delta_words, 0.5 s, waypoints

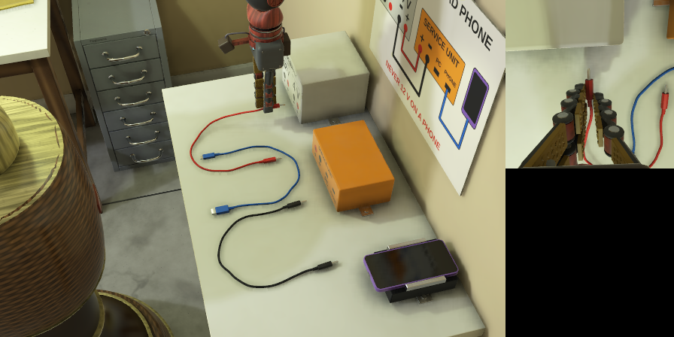R 1 861 967, 0 100 0, 21 0 -98, 8. Camera 921, -3 74 67, 100 3 0

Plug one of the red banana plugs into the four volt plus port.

R right 16 down 9 away 2 tipright 1 close 8
